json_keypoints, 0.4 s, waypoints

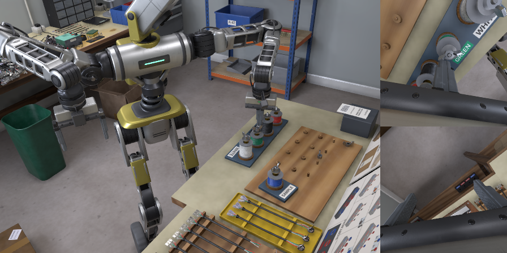R 352 -305 291, 0 0 -100, 0 100 0, 110. L 287 342 105, -1 0 -100, -64 -77 1, 0. Base. Camera 1229 -304 868, -77 29 -56, 39 92 -7
{"right": {"points": [351.7, -305.4, 411.2, 351.7, -370.3, 291.2, 351.8, -240.3, 291.3]}, "left": {"points": [287.8, 342.3, 225.1, 280.7, 334.2, 105.1, 293.5, 349.6, 105.0]}, "base": [0.0, 0.0, 0.000]}

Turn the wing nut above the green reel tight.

{"right": {"points": [352.1, -305.0, 411.1, 352.2, -370.0, 291.1, 352.2, -240.0, 291.1]}, "left": {"points": [321.2, 319.9, 224.4, 317.3, 311.1, 104.3, 325.0, 329.7, 104.4]}, "base": [0.2, 0.1, 0.000]}
